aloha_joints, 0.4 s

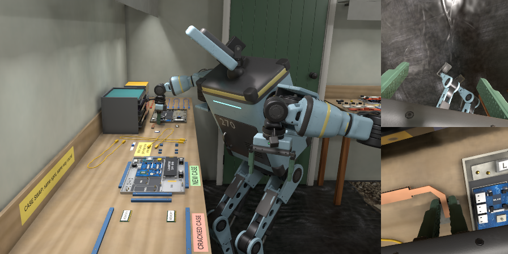R joints 115 136 -102 93 93 -70 -9, 59 -741 17, 5 -5 -100, -58 -82 1, 15. L joints 137 90 -92 135 -80 100 -106, 334 389 153, 0 0 -100, 47 -88 0, 110. Torso joints 364. Base. Camera 1128 1029 591, -57 -77 -28, -80 59 1
[2.388, 1.565, -1.614, 2.352, -1.396, 1.748, -1.853, 1.00, 2.001, 2.367, -1.785, 1.621, 1.631, -1.215, -0.148, 0.14, 0.364, 0.000, 0.000, 0.000]

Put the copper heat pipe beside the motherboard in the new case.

[2.388, 1.565, -1.614, 2.351, -1.396, 1.748, -1.853, 1.00, 2.001, 2.364, -1.784, 1.615, 1.636, -1.220, -0.151, 0.06, 0.364, 0.000, 0.000, 0.000]
